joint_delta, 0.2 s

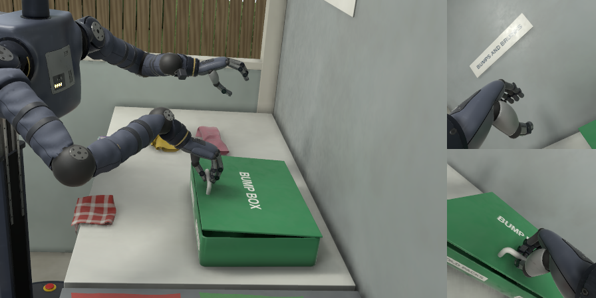R joints 59 22 -77 103 22 -69 59, 559 32 144, 19 7 -98, 91 37 20, 1, tips 15 37 124, 22 52 125, 4 53 125, -12 56 121, -28 52 110. L joints 25 62 -29 135 -11 -79 72, 548 342 332, 69 28 -67, -62 -25 -74, 57, tips 15 -11 124, 21 -83 125, 4 -83 125, -12 -84 122, -28 -85 109. Torso joints 747. Base. Camera 918 -1326 832, -21 89 -39, 96 26 8

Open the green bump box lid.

R511498513503524485496499t503524489i498487494m501496497r500498499l501497499 L500500500501499499500499t500500500i500500500m500500500r500500500l500500500
